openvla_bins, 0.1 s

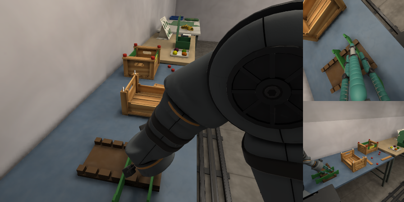R 20 176 584, 8 28 96, 99 12 -11, 40. Base. Camera 1361, 3 -82 -56

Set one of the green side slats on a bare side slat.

129 135 135 128 129 129 79 128 128 128
